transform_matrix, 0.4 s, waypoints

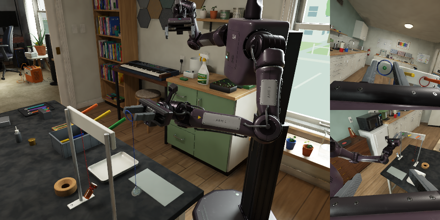R 364 -67 1333, 9 89 -44, 99 -12 -4, 110. L 564 469 1176, 67 70 27, 68 -71 17, 35. Camera 518 1134 1467, -7 -92 -39, -100 7 0
right matrix: 0.091 0.991 0.093 0.364 0.429 -0.124 0.895 -0.067 0.899 -0.042 -0.437 1.333; gripper: 0.110
left matrix: -0.306 0.681 0.666 0.564 -0.070 -0.713 0.697 0.469 0.949 0.167 0.266 1.176; gripper: 0.035

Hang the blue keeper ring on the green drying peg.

right matrix: 0.090 0.991 0.094 0.364 0.429 -0.124 0.895 -0.067 0.899 -0.041 -0.436 1.333
left matrix: -0.305 0.681 0.666 0.587 -0.070 -0.713 0.697 0.488 0.950 0.166 0.265 1.167; gripper: 0.001
